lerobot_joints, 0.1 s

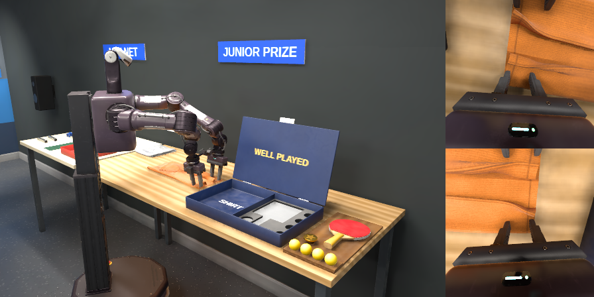R joints 91 32 -113 110 -61 -14 127, 432 -84 818, 15 9 -98, 61 -79 2, 40. L joints 94 -5 -127 54 -59 34 11, 547 -14 818, -14 -9 -99, -59 81 1, 40. Torso joints 706. Base. Camera 113 -1845 1500, 24 93 -27, 97 -25 -1
{"right_j1.pos": 91.1, "right_j2.pos": 32.5, "right_j3.pos": -112.9, "right_j4.pos": 110.2, "right_j5.pos": -61.2, "right_j6.pos": -14.0, "right_j7.pos": 127.1, "right_grip.pos": 37, "left_j1.pos": 93.7, "left_j2.pos": -5.0, "left_j3.pos": -127.3, "left_j4.pos": 53.5, "left_j5.pos": -58.7, "left_j6.pos": 34.1, "left_j7.pos": 10.5, "left_grip.pos": 37, "t1.pos": 706.3, "forward.pos": 0.0, "left.pos": 0.0, "turn_left.pos": 0.0}

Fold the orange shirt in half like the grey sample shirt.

{"right_j1.pos": 90.7, "right_j2.pos": 32.3, "right_j3.pos": -113.0, "right_j4.pos": 109.7, "right_j5.pos": -60.9, "right_j6.pos": -14.0, "right_j7.pos": 126.8, "right_grip.pos": 37, "left_j1.pos": 93.3, "left_j2.pos": -5.4, "left_j3.pos": -127.6, "left_j4.pos": 52.8, "left_j5.pos": -58.7, "left_j6.pos": 34.4, "left_j7.pos": 10.3, "left_grip.pos": 37, "t1.pos": 705.6, "forward.pos": 0.0, "left.pos": 0.1, "turn_left.pos": 0.0}
